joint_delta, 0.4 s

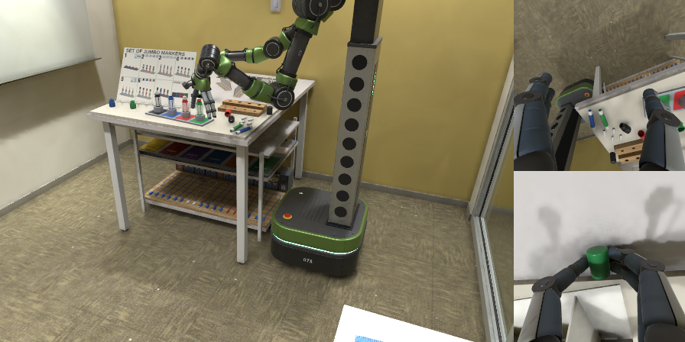R joints -9 43 42 -13 -42 -162, 780 -131 772, 7 -1 -100, -100 5 -7, 25, tips 0 -22 145, 12 20 147, -12 21 146. L joints 43 13 114 41 -108 126, 450 470 907, 0 0 -100, 86 -51 0, 126, tips 0 75 146, 12 -74 147, -12 -74 147. Torso joints 571. Base. Camera -328 1892 1437, 31 -84 -45, -93 -36 2

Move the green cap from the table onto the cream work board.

R482426658489458519485t500510497i500492497m500493498 L500500501500500500500t500500500i500501500m500500500 B500500500
